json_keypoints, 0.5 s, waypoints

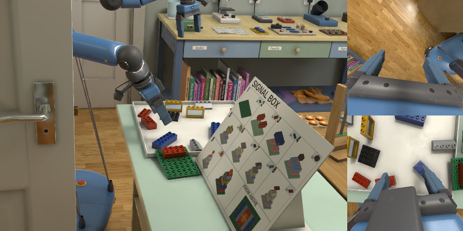R 438 -290 77, 45 20 -87, 41 -91 0, 83. L 521 342 197, 14 0 -99, -68 -73 -10, 94. Base. Camera 470 -1627 673, 0 91 -41, 100 3 7
{"right": {"points": [383.8, -314.6, 181.4, 416.9, -243.4, 77.2, 459.5, -336.9, 77.4]}, "left": {"points": [504.3, 341.5, 315.3, 482.6, 300.5, 190.8, 560.2, 383.1, 202.2]}, "base": [0.0, 0.0, 0.000]}

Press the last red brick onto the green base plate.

{"right": {"points": [343.1, -256.7, 161.7, 368.1, -185.9, 54.9, 415.1, -277.3, 54.8]}, "left": {"points": [504.1, 341.4, 315.4, 482.4, 300.4, 190.9, 560.1, 383.1, 202.3]}}
